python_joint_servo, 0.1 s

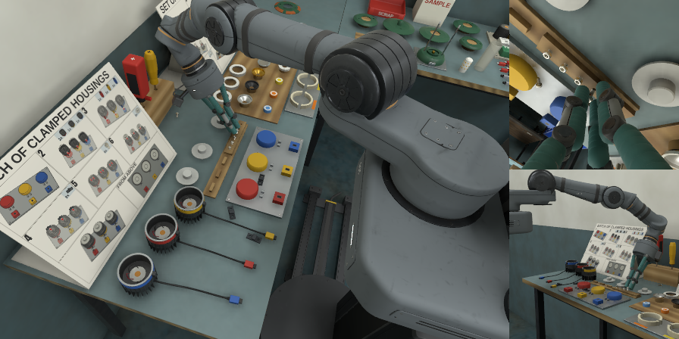R joints 24 7 94 35 -45 99 40, 463 -304 834, -55 2 -83, 83 -7 -55, 11. Torso joints 873. Base. Camera 272 370 1521, 10 -62 -78, -96 -28 10
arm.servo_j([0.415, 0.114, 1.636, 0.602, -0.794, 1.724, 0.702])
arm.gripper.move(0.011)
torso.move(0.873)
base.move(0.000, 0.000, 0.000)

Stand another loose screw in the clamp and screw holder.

arm.servo_j([0.418, 0.110, 1.641, 0.594, -0.795, 1.728, 0.700])
arm.gripper.move(0.008)
